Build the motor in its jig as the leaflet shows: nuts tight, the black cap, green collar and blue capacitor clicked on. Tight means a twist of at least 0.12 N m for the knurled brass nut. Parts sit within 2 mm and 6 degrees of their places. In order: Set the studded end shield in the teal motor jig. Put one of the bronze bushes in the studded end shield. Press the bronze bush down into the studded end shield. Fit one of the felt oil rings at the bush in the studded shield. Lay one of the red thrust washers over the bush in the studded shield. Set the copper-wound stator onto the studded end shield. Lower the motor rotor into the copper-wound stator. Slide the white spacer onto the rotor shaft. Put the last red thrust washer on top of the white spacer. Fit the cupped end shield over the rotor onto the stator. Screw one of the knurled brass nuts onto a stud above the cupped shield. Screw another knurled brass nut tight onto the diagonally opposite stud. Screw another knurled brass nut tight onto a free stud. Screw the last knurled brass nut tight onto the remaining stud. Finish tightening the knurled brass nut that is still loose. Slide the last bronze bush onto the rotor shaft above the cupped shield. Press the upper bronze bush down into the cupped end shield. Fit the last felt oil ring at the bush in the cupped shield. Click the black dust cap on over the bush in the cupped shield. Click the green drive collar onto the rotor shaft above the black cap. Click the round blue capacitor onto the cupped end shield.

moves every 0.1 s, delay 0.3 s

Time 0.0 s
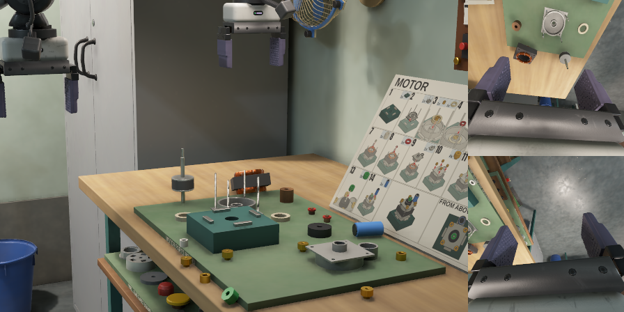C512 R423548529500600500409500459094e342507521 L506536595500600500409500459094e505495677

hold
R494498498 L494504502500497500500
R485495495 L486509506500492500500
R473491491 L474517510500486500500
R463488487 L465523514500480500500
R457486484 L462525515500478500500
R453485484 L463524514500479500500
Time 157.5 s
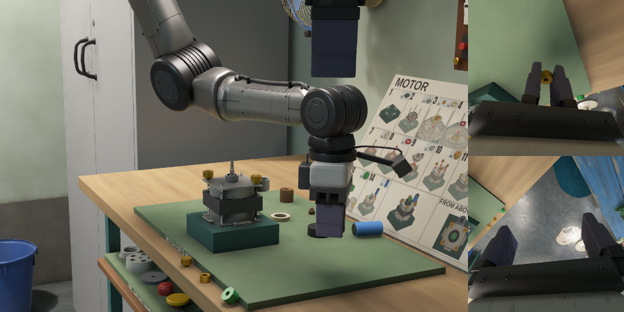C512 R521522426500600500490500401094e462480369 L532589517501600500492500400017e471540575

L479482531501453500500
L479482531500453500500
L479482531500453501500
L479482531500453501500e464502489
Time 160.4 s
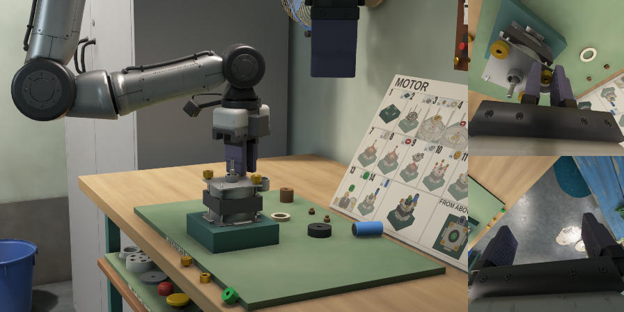C512 R521522426500600500490500401094e462480369 L501579563500600500565500576017e421542554

L500501500500523500500e498503525
L501501500500546500500
L501501500500557500500e501503559
L501501500500558499500
L501501500500558500500
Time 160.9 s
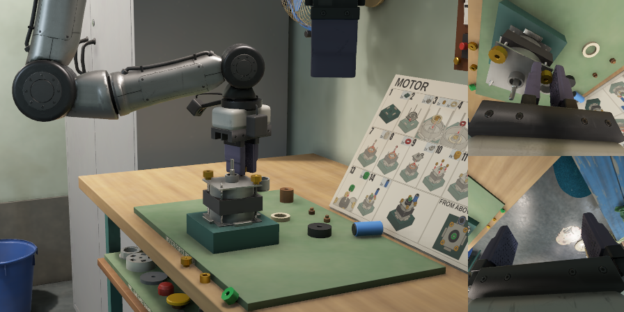C512 R521522426500600500490500401094e462480369 L501579563500600500579500561017e420543557

L501501500500558500500e514494559
L501501500500558499500
L501501500500558499500
L501501500501558500500
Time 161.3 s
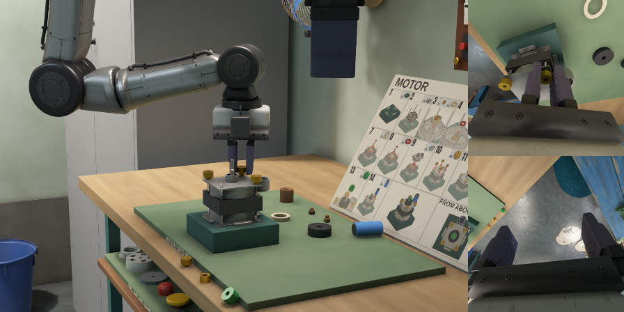C512 R521522426500600500490500401094e462480369 L501579563500600500598500483017e422543581

L501501500501558500500
L501501500500558500500
L501501500500558500500
L501501499500557500500
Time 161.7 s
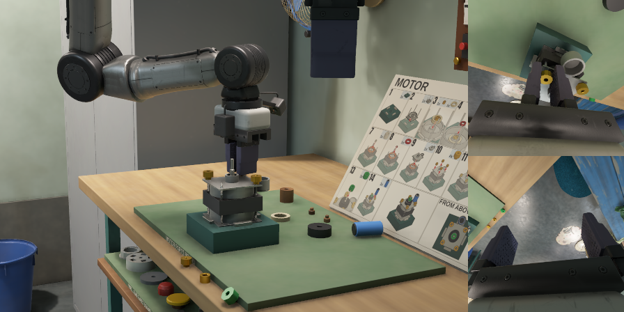C512 R521522426500600500490500401094e462480369 L501579563500600500553500415017e430539603

L500501499500557500500
L500501499500558500500
L500501499500558500500
L500501499500558500500
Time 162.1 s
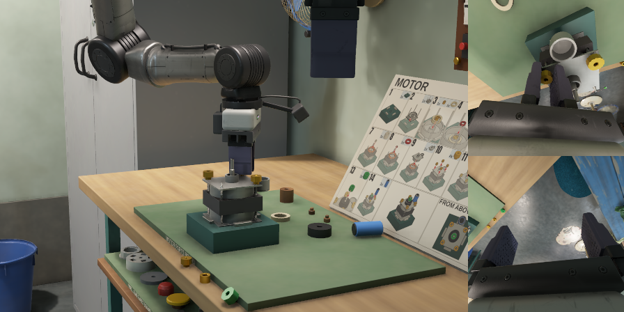C512 R521522426500600500490500401094e462480369 L501579563500600500473500404017e442531619

L500501499500558500500
L500501499500557500500
L500501499500557500500
L500501499500557500500
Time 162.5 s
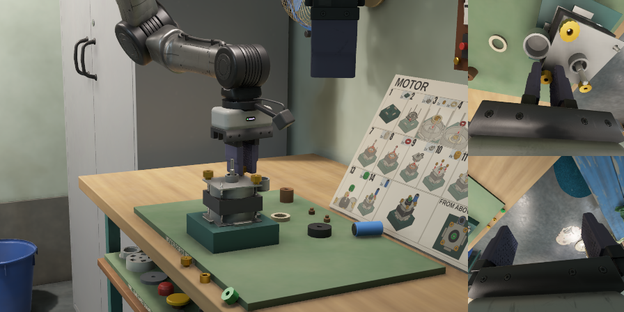C512 R521522426500600500490500401094e462480369 L501579563500600500410500456017e454523629

L500501499500558500500
L500501499500557500500
L500501499500557500500
L500501499500557500500
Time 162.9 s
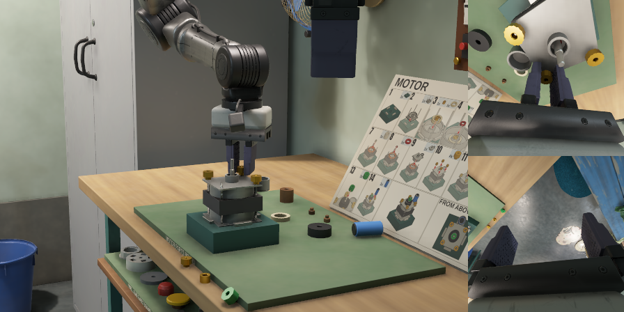C512 R521522426500600500490500401094e462480369 L501579563500600500407500537017e464516634

L500501499500558500500
L500501499500557500500
L500501499500557500500
L500501500500557500500
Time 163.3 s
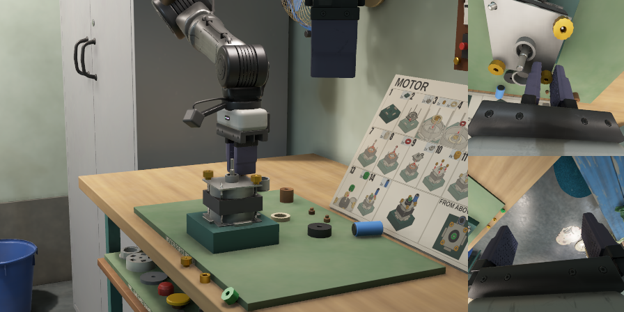C512 R521522426500600500490500401094e462480369 L501579563500600500465500594017e472510636

L500501500500557500500
L500501500500557500500
L500501500500553500500
L500501500500534500500
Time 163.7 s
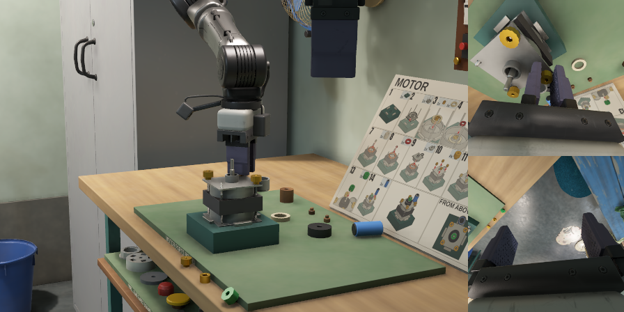C512 R521522426500600500490500401094e462480369 L501579563500600500555500583017e480503636

L499501500500513500500
hold
hold
L499501500500500500510
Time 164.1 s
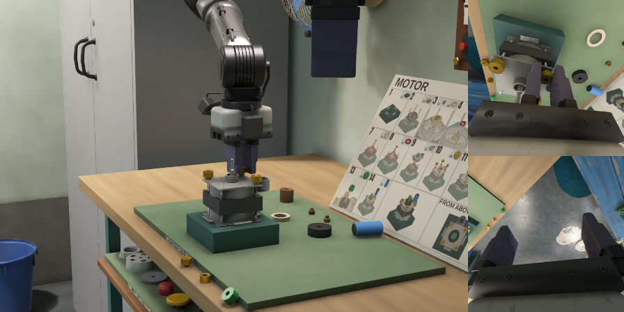C512 R521522426500600500490500401094e462480369 L501579563500600500589500546017e484501636

L499501500500500500506
hold
L500501500500496500500
L501500499500477500500
L501500499500456500500
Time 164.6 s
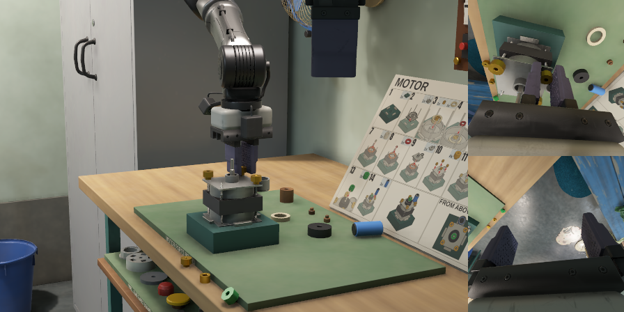C512 R521522426500600500490500401094e462480369 L501580564500600500589500545022e484500636

L499500500500445500500
L500500500500443500500e482514500
L500500500500443500500
L500501499500443500500
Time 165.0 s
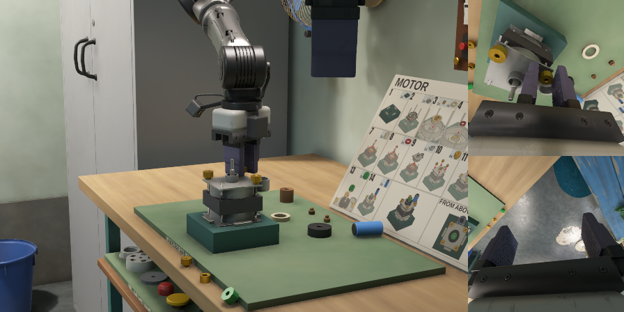C512 R521522426500600500490500401094e462480369 L501580563500600500554500584023e480503636

L500500500500443500500
L501500500500442500500
L500500500500442500500
L500500500500443500500
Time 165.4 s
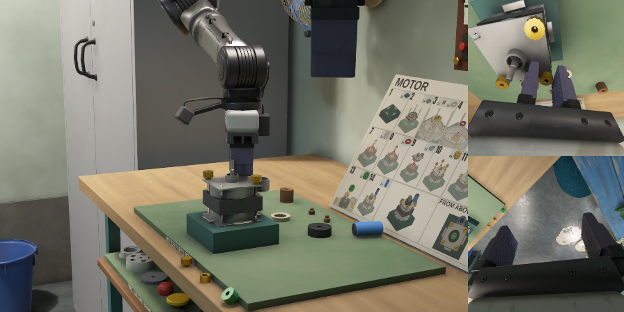C512 R521522426500600500490500401094e462480369 L501580563500600500485500599023e475508636

L500500500500443500500
L500500500501443500500
L500500500501443500500
L500500500500443500500
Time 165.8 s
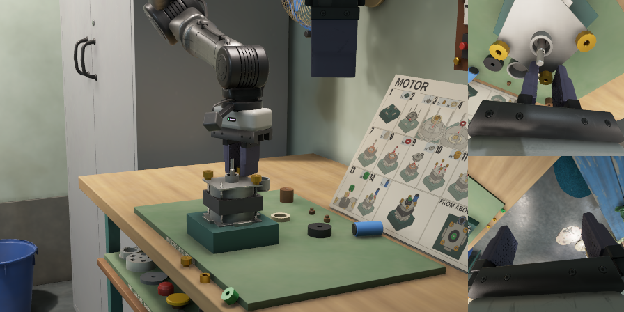C512 R521522426500600500490500401094e462480369 L501580563500600500416500555023e468513635

L500500500500443500500
L500501500500443500500e474519486
L500501499500443500500
L499500499500443500500
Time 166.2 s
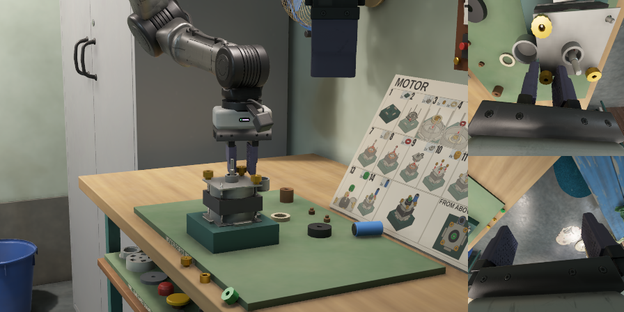C512 R521522426500600500490500401094e462480369 L501580563500600500403500474023e460519632

L500500500500443500500
L500500500501443500500
L500500500501443500500
L500500500500443499500
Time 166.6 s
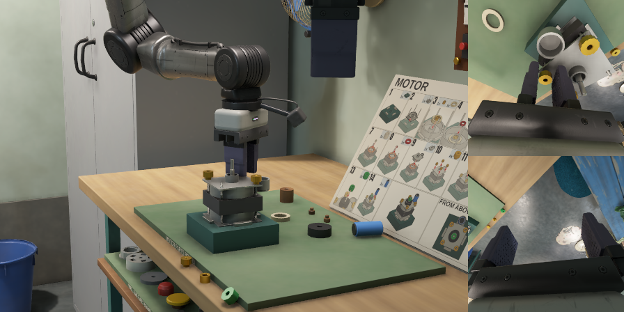C512 R521522426500600500490500401094e462480369 L501580563500600500454499411023e449527625

L500500500500443499500
L500500500500444500500
L500500499500443500500
L500501500500443500500
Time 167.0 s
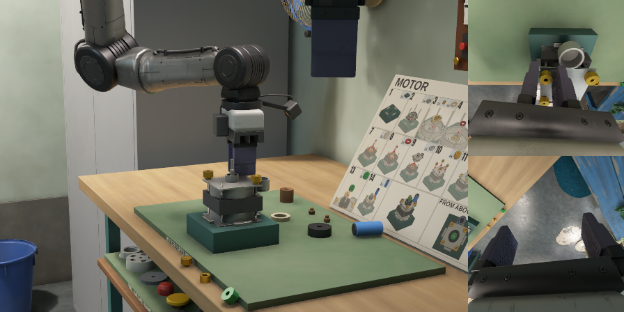C512 R521522426500600500490500401094e462480369 L501580563500600500545500411023e434536610

L500500500500443500500
L501500500500443500500
L501500499501444500500e489505444
L500500499501444500500
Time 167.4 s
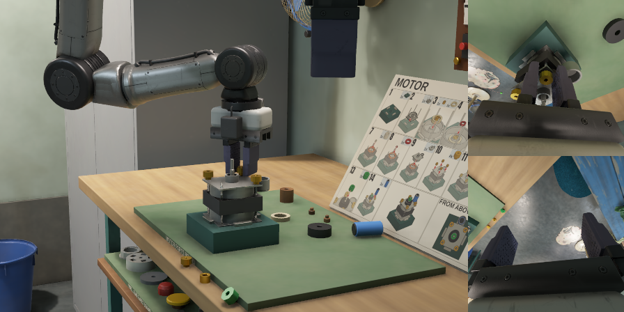C512 R521522426500600500490500401094e462480369 L501580563500600499596500474023e424542588

L501500500500443500500e496499443
L501500500500447500500
L501500500501467500500
L501499499501487499500
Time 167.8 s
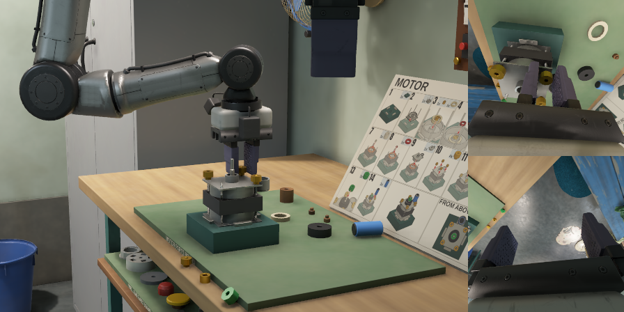C512 R521522426500600500490500401094e462480369 L501580563500600500590500545023e420544570

hold
L500500501500501500500
L500500500
hold
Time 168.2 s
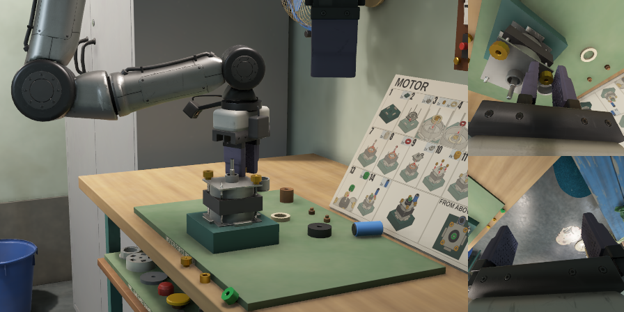C512 R521522426500600500490500401094e462480369 L501580563500600500564500577023e420543555

L500500500500500500486
L500500500
L500500500500501500500
hold
L501500500500504500500
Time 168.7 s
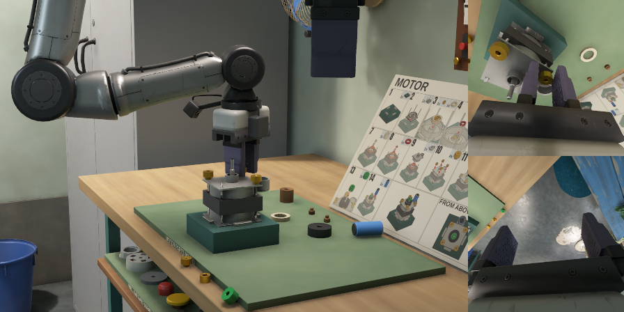C512 R521522426500600500490500401094e462480369 L501580563500600500565500576023e420543555

L501500500500523500500e499503526
L501500500500544500500
L501500500500555500500e502502558
L500500500500558500500
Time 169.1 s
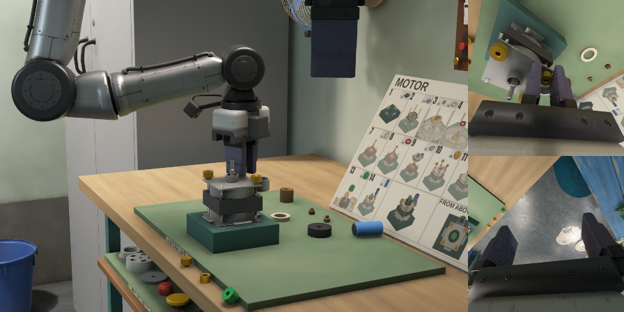C512 R521522426500600500490500401094e462480369 L501580563500600500569500572016e420543559

L500500500500558500500
L500500500500558500500e514493558
L500500500500558500500
L500500500500557500500
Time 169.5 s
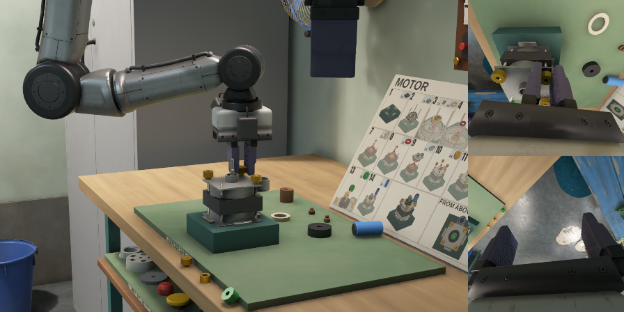C512 R521522426500600500490500401094e462480369 L501580563500600500599500512016e421543577

L500500500500557500500
L500500500500557500500
L500500500500558500500
L500500500500558500500
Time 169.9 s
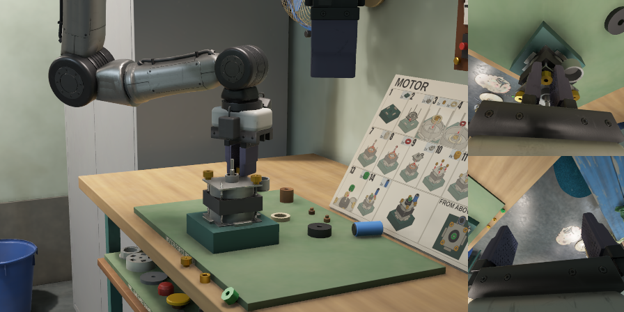C512 R521522426500600500490500401094e462480369 L501580563500600500568500427016e431538605

L500500500500557500500
L500500500500557500500
L500500500500557500500
L500500500500557500500
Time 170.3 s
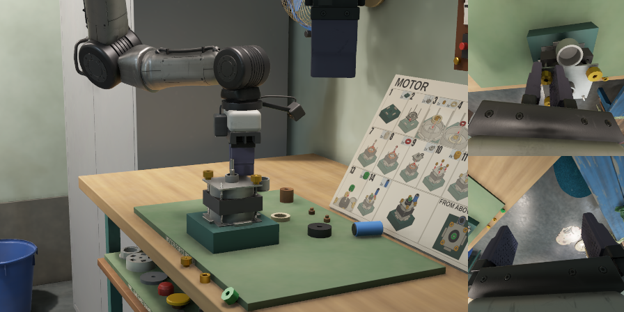C512 R521522426500600500490500401094e462480369 L501580563500600500491500400016e443530620

L500500500500557500500
L500500500500557500500
L500500500500558499500
L500500500500558499500
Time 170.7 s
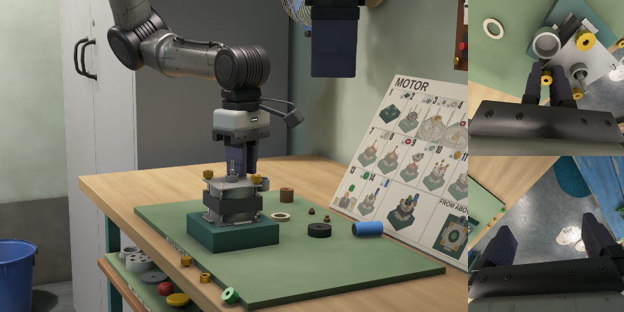C512 R521522426500600500490500401094e462480369 L501580563500600500427500432016e452524628

L500500500500557500500
L500500500500556500500
L500500500500557500500
L500500500500558500500
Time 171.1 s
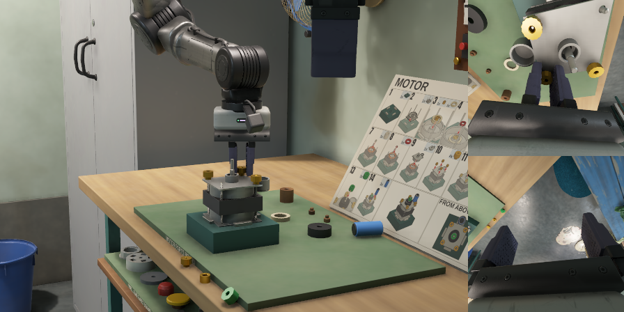C512 R521522426500600500490500401094e462480369 L501580563500600500402500519016e464515634

L500500500500558499500
L500500500500557499500
L500500500500557500500
L500500500500557500500
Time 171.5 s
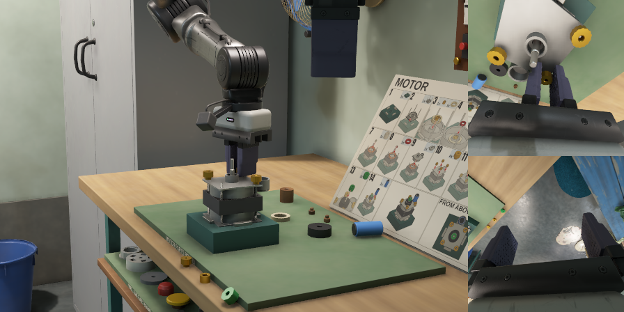C512 R521522426500600500490500401094e462480369 L501580563500600500439500580016e470511636

L500500500500557500500
L500500500500557500500
L500500500500558500500
L500500500500554500500
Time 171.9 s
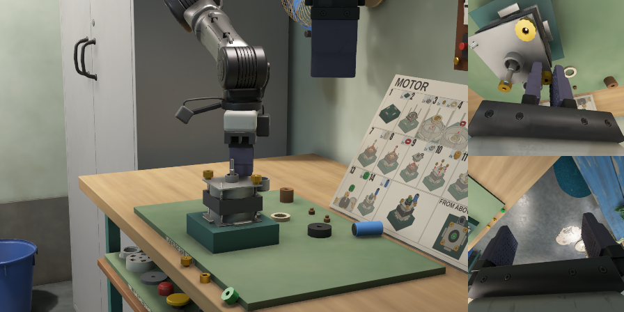C512 R521522426500600500490500401094e462480369 L501580563500600500518500598016e477506636

L500500500500534500500
hold
L500500500500502500500
hold
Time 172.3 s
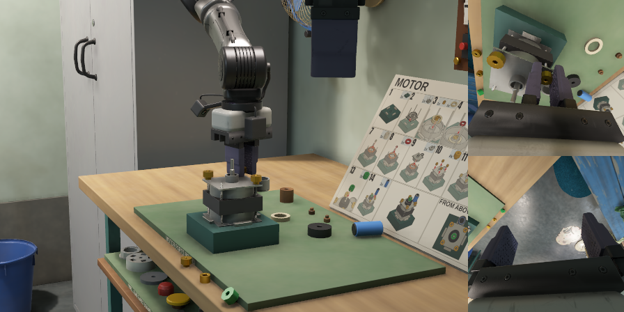C512 R521522426500600500490500401094e462480369 L501580563500600500588500548016e484501636

hold
L500500500500500500510
L500500500500501500507
hold
L500500500500496500500
L500500500500477500500
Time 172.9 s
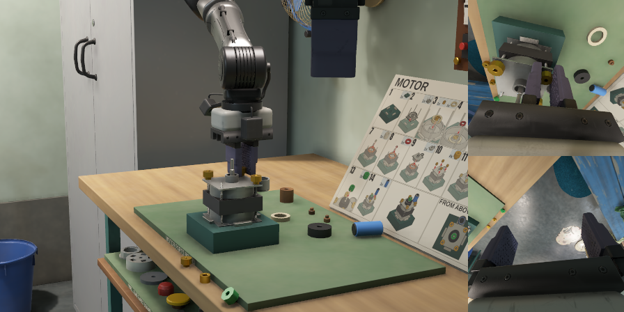C512 R521522426500600500490500401094e462480369 L501580563500600500590500544016e485500636

L499500500500458500500
L499500500500448500500
L500500500500446500500
L501500499500445500500
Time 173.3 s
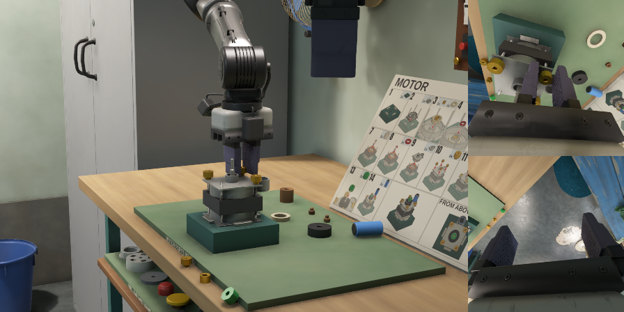C512 R521522426500600500490500401094e462480369 L502580563500600500579500562023e482502636

L500500500500445500500
L500500500500445500500
L500500500501445500500e482514497
L500500500501446500500
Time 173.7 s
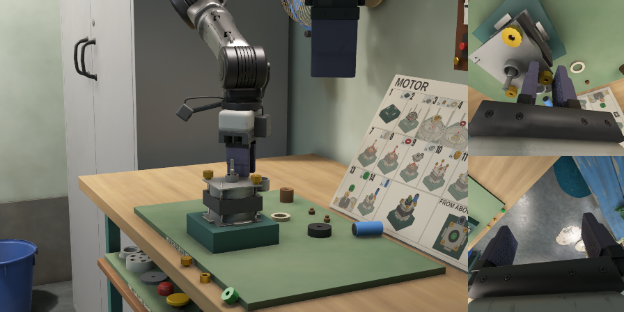C512 R521522426500600500490500401094e462480369 L502580563500600500511500599023e476506636

L499501500500446500500
L500500500500446500500
L500500500500445500500
L500500500500445500500
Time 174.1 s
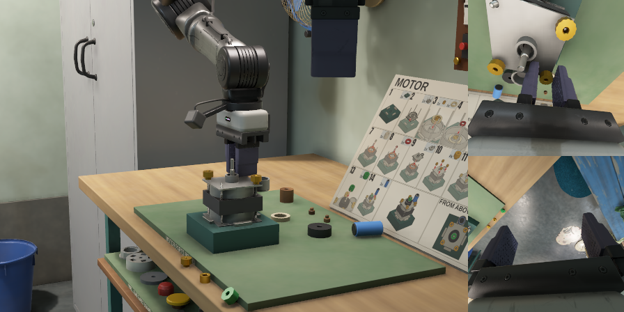C512 R521522426500600500490500401094e462480369 L501580563500600500437500577023e469512635

L500500500500446500500
L500500500500446500500
L500500499500446500500
L500500500501445500500
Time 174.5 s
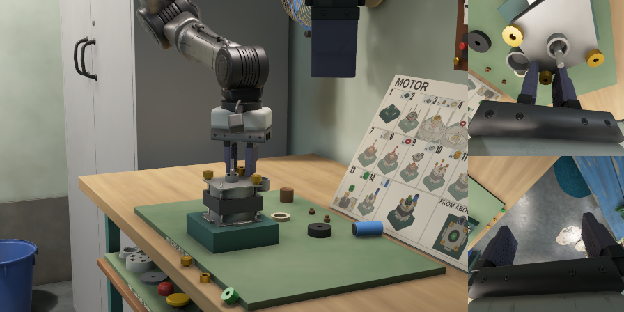C512 R521522426500600500490500401094e462480369 L501580563500600500402500518023e463516634

L500500500501445500500
L500500500500445500500e473520481
L500500500500446500500
L500501500500446500500
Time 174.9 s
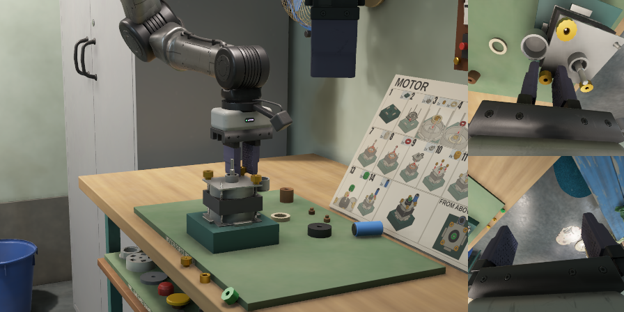C512 R521522426500600500490500401094e462480369 L501580563500600500424500435023e452524628

L501500500500446499500
L500500500500445500500
L500500499500445500500
L500501499501446500500
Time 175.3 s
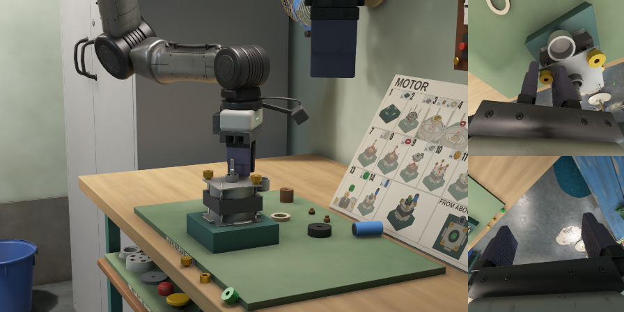C512 R521522426500600500490500401094e462480369 L501580563500600500484500401023e443530621

L500500500501446500500
L500500500500446500500
L500500500500446500500
L500500500500446500500
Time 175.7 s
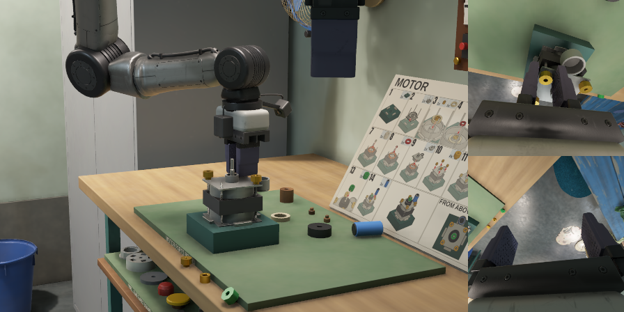C512 R521522426500600500490500401094e462480369 L501580563500600500560500420023e432538606

L500500500501446500500e486506449
L500500500501446500500
L501500500501446499500e494501447
L501500499500446499500
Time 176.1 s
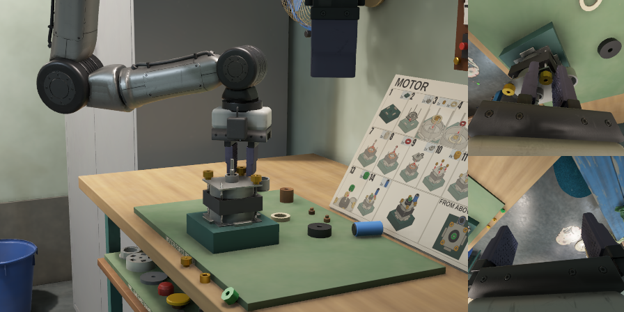C512 R521522426500600500490500401094e462480369 L501580563500600499599500487023e423543585

L501499499500449500500e501496449
L500499499500468500500
L501500500
L500500501501499500500
